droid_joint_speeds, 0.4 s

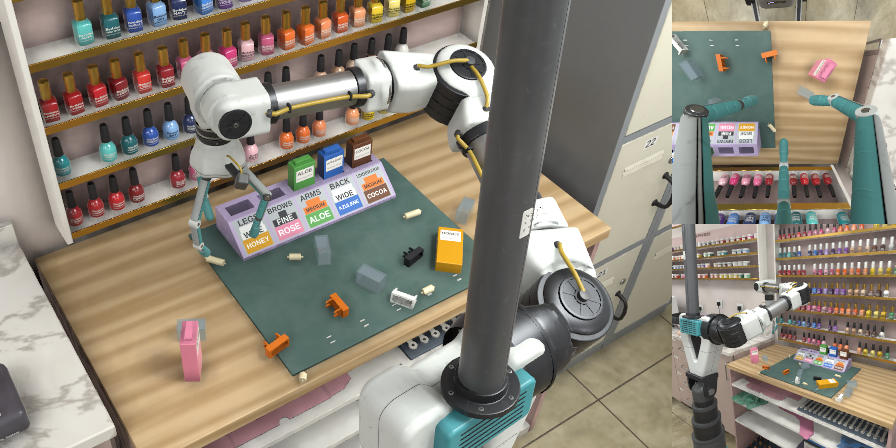R joints 115 21 -92 99 109 -92 21, 566 15 238, 0 1 -100, 55 84 1, 86, tips 0 -50 199, 43 25 199, -43 24 200. Torso joints 291. Base. Camera -329 477 1192, 58 -45 -68, -59 -81 4

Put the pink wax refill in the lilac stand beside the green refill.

[-0.01, 0.00, 0.01, 0.00, 0.00, 0.00, 0.00, 0.37, 0.000, -0.017, 0.000, 0.012, 0.007, 0.000, -0.012, 0.009, 0.000, 0.001, 0.000, 0.000, 0.000]
